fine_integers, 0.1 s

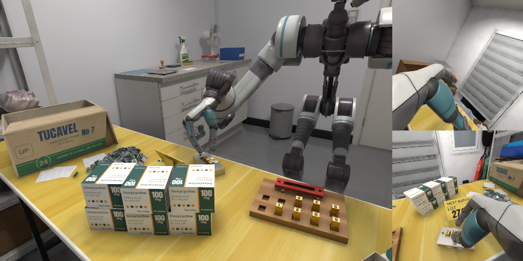R 797 -277 72, 36 45 -82, 76 -65 -3, 8, tips 21 39 153, 23 79 155, 9 56 79. L 701 121 468, 76 -48 -44, -59 -79 -15, 119, tips 21 14 152, 30 -130 154, 6 -130 154. Camera 1383 66 396, -78 -50 -37, -52 85 -5
79734,-27744,7161,-25088,-11403,-7760,796,2131,3888,15328,2326,7894,15465,910,5553,7942,70146,12146,46775,23361,-9058,15284,11900,2137,1364,15190,2993,-12968,15357,580,-13019,15446

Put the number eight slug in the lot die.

81567,-23433,7859,-24336,-12498,-7510,961,2139,3722,15329,2372,7858,15461,910,5419,8633,70162,12163,46742,23358,-9059,15273,11900,2137,1364,15190,2993,-12968,15357,580,-13019,15446
